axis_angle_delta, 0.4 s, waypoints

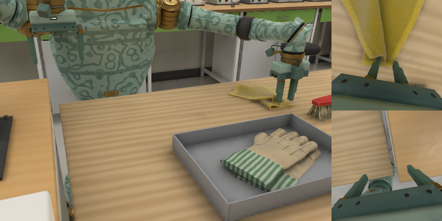R 421 -181 186, 0 0 -100, 0 -100 0, 110. L 561 498 28, 1 1 -100, 4 100 1, 35. Camera 1294 -195 412, -85 32 -42, 35 94 1

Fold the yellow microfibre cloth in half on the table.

right position: 0.0 0.0 0.0
left position: -2.2 -1.6 3.8; rotation: -0.10 0.04 0.99 3.7
